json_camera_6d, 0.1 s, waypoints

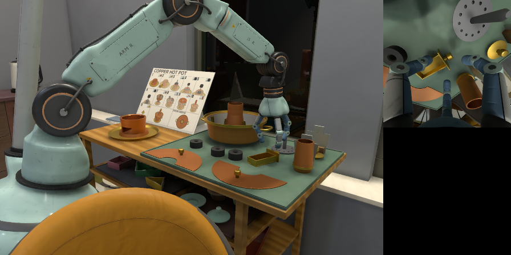R 277 41 967, 11 95 29, 86 5 -51, 66, tips 0 -41 147, 36 20 146, -36 20 146. Base. Camera 389, -1 -96 -28
{"arm": {"position": [0.277, 0.041, 0.967], "rotation": [0.503, -0.301, 0.810, 0.858, 0.055, -0.511], "gripper": 0.066, "thumb": [0.000, -0.041, 0.147], "index": [0.036, 0.020, 0.146], "middle": [-0.036, 0.020, 0.146]}, "base": [0.000, 0.000, 0.000]}

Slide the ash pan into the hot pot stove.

{"arm": {"position": [0.276, 0.045, 0.967], "rotation": [0.504, -0.306, 0.808, 0.857, 0.058, -0.512], "gripper": 0.066, "thumb": [0.000, -0.041, 0.146], "index": [0.036, 0.020, 0.146], "middle": [-0.036, 0.020, 0.146]}, "base": [0.000, 0.000, 0.000]}
